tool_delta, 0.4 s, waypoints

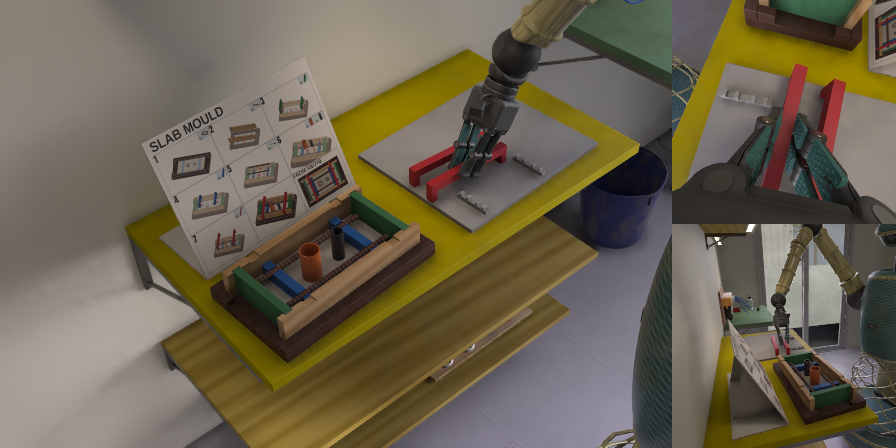R 173 1092 1325, -39 87 -29, -59 0 81, 16. Base. Camera 1141, -5 68 73, 100 7 0

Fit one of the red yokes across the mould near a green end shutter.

R557499444493506511484 B500500500
